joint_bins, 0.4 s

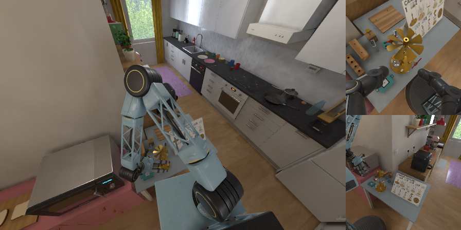R joints -23 54 40 138 87 -68 90, 387 246 373, 46 -38 -80, -58 -81 5, 59, tips 0 -42 176, 30 124 157, 0 40 178, -30 125 157. Torso joints 886. Base. Camera 17 184 1237, 66 -17 -73, -25 -97 0

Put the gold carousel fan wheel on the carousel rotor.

127 131 129 127 128 126 129 100 128 128 128 128 128 128 128 128 128 128 128 128 128 128 128 128
